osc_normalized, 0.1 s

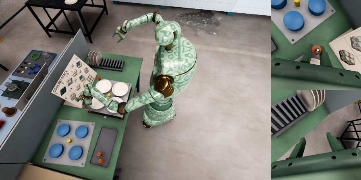R 555 -377 243, 65 0 -76, 70 -39 59, 63. L 664 347 149, 38 36 -85, 68 -73 -1, 23. Base. Camera 162 669 1127, 10 -48 -87, -99 -16 -2

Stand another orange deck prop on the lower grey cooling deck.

[0.000, 0.000, 0.000, 0.000, 0.000, 0.000, -0.14, 0.015, -0.017, 0.003, 0.000, 0.000, 0.000, 1.00, 0.000, 0.000, 0.000]
